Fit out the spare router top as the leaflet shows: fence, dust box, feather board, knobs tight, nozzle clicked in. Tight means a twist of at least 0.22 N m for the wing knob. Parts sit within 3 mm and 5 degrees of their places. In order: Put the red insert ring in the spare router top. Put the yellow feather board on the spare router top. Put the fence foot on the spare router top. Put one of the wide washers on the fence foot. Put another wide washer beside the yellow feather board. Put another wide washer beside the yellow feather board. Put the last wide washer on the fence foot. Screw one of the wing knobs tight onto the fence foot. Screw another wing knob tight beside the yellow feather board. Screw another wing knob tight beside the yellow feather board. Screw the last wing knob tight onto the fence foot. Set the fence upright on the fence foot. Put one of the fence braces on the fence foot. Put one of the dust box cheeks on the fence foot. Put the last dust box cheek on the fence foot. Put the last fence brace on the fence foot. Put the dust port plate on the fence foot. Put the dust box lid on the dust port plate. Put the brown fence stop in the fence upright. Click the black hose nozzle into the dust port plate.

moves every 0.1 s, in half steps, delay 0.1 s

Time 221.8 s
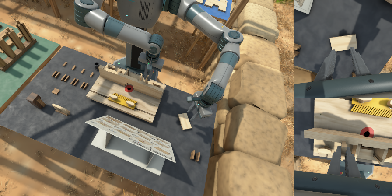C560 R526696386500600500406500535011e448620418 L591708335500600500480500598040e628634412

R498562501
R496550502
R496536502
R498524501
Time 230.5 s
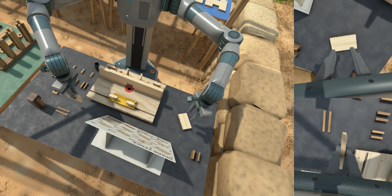C560 R427706359499600499536501593014e391627436 L591708335500600500480500598040e628634412

R645448585
R645448585
R645448585
R644448583e559454480
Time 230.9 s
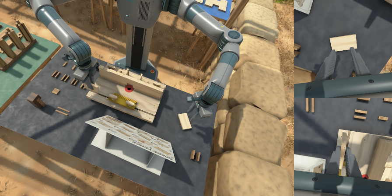C560 R450698371500600499536501593014e393619436 L591708335500600501480500598040e628634412

R647448584e566448481
R644446583
R644448583
R642448584
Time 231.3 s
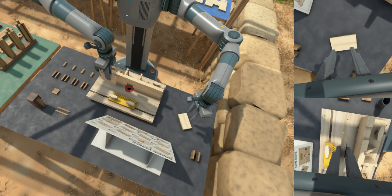C560 R473690383500600500536501593014e403610433 L591708335500600500480500598040e628634412

R642448584
R637454582
R627466576500500500500
R597502559
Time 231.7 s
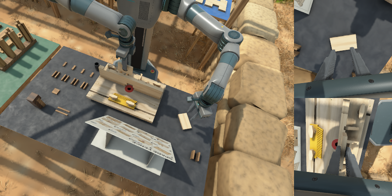C560 R496682396500600500536500593014e417603430 L591708335500600500480500598040e628634412

R565534541e555508481
R532554523e531524481
R512552512e516524486
R503536505e507522490
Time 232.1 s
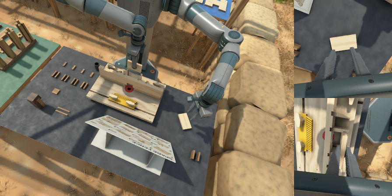C560 R507687402499600500536500593014e427602427 L591708335500600500480500598040e628634412

hold
hold
R499500503
hold
hold
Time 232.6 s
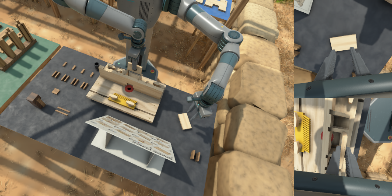C560 R507691402500600500536500593014e428604426 L591708335500600500480500598040e628635412

hold
hold
R496498502
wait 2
R497504503
R497512503
R499516503
R499516503
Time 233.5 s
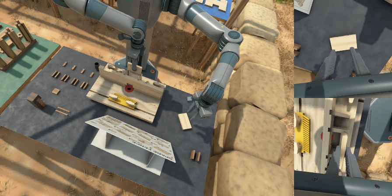C560 R507692402500600500536500593014e427604426 L591708335500600500480500598040e628635412

R499516503
R499514503
R497510503
R497506503500500500500
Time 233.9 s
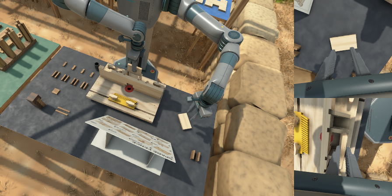C560 R507694402500600500536500593014e428606425 L591708335500600500480500598040e628635412

hold
hold
R499498503
hold
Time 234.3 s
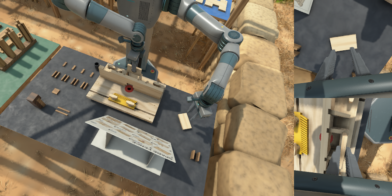C560 R507695402500600500536500593014e427607425 L591708335500600500480500598040e628635412

R499500503
R499512503
R499528503
R499540503
R498546501
R498546501
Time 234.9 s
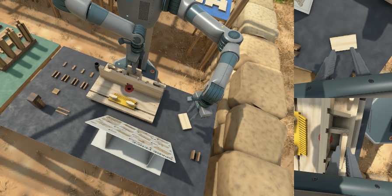C560 R507699402500600500536500593014e428609424 L591708335500600500480500598040e628635412

R499546503
R499536503
R499528503
R497520503
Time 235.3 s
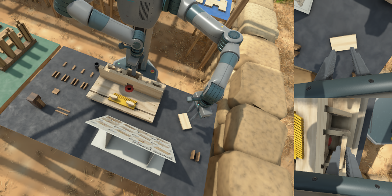C560 R507706402500600500536500593014e428613423 L591708335500600500480500598040e628635412

R497516503
R499510503
hold
hold
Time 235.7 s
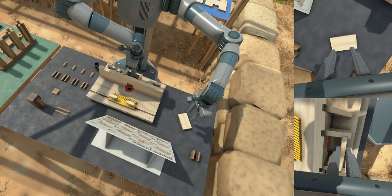C560 R507710402500600500536500593014e428615422 L591708335500600500480500598040e628635412

R499502503500500500519
hold
hold
R498498501
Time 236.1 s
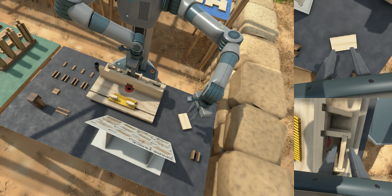C560 R507710402500600500536500593033e429615422 L591708335500600500480500598040e628635412

hold
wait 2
R499486503 L499524503500500500540
R499470503 L499552503498500501540
R496444502 L499588503498500501540
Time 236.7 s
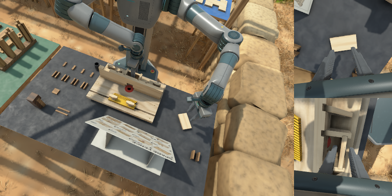C560 R507709402500600500536500593033e429615422 L591710335500600500480500598061e628635412

R489422501e490456516 L499604503498500501540
R464416494 L499582503500500500539
R433426489
R392448481 L497516503
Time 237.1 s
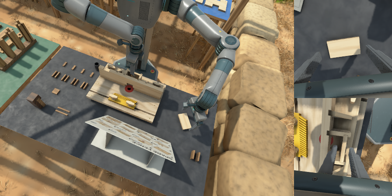C560 R504698401500600500536500593033e426609424 L592724335500600500480499598124e627642411

R360466474
R340482468
R330490466e375512553
R328492465
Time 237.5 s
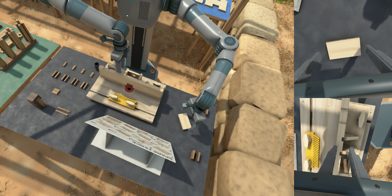C560 R483693397500600500536500593033e410607431 L591726335500600500481500598124e627643411

R326492466
R326492466
R328492467
R338492469e420520556
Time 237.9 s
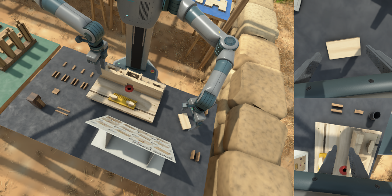C560 R456692391500600500536500593033e390610441 L591726335500600500480500598124e627643411

R355494472e437516549
R387494479
R421496486
R455496492
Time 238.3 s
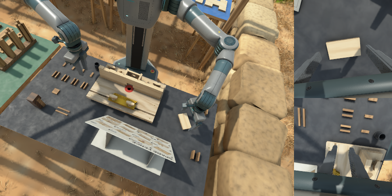C560 R434691387500600500536500593033e378613450 L591726335500600500480500598124e627643411

hold
hold
R497498503500500500500
R499498503
hold
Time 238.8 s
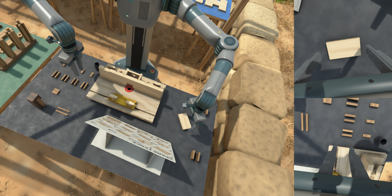C560 R430691386500600500536500593033e376613452 L591726335500600500480500598124e627643411

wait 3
R501500502
hold
hold
R501498502
hold
hold
L500506504
L500516504
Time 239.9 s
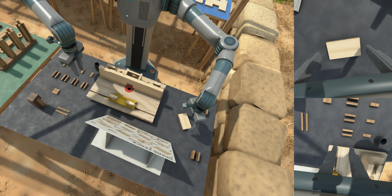C560 R430691386500600500536500593033e376613452 L591726335500600500480500598124e627643411

L501524506
L501528506
L501530506
L502532504
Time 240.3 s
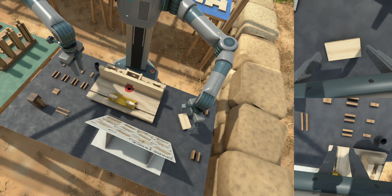C560 R430691386500600500536500593033e376613452 L591729335500600500480500598124e627645411

L502528504
L499522503
L499512503
hold
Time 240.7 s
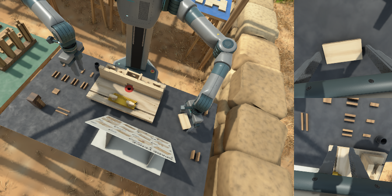C560 R430691386500600500536500593033e376613452 L592734336500600500480499598124e627647411

hold
hold
L499498503497500499460
L499498503497500499460
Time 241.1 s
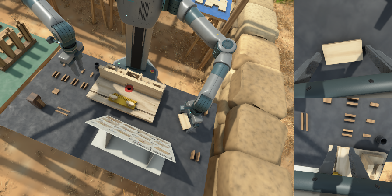C560 R430691386500600500536500593033e376613452 L592735336500600500480500598124e627647411

L499496503500500500460
L499496503500500500490
L498496501500500500490
L498498501500500500490
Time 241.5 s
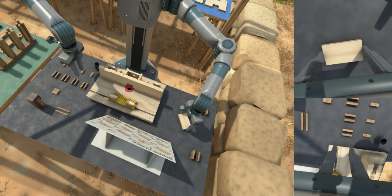C560 R430691386500600500536500593033e376613452 L591735336500600500480500598103e627647411

Le491498495
hold
hold
hold
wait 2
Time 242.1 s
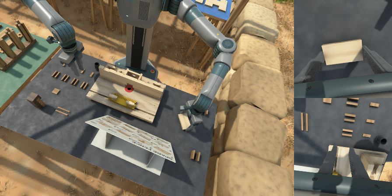C560 R430691386500600500536500593033e376613452 L591735336500600500480500598103e627647411

hold
L501488502
L501476502
L499452503
L499430503
L499406503
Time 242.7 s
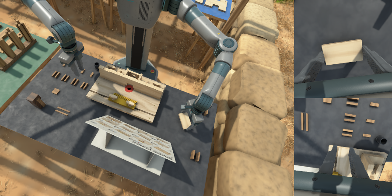C560 R430691386500600500536500593033e376613452 L592731336500600500480500598103e628645411

L499388503
L498380505
L496378506500502500500e496444502
L484388514500510500500
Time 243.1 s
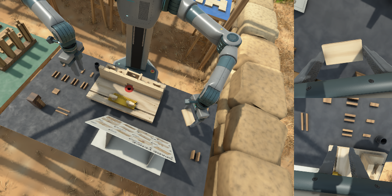C560 R430691386500600500536500593033e376613452 L591714336500600500481500598103e629639412

L466400527500524500500
L434422548500544500500
L408442569502564499500
L385460584502580499500
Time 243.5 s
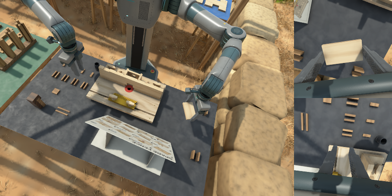C560 R430691386500600500536500593033e376613452 L585700340500600499495501600103e630631414

L371470592502590499500
L363476598500596500500e473482484
L360480602500598500500e464480479
L360480602503598501500
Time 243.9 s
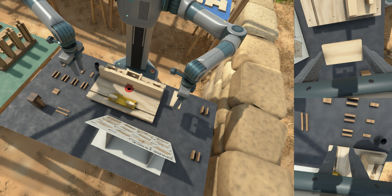C560 R430691386500600500536500593033e376613452 L566695354501600499543501590103e628628413

L358480603503598501500
L360478602503598501500
L358480603503598501500
L360480602503598501500e415486458
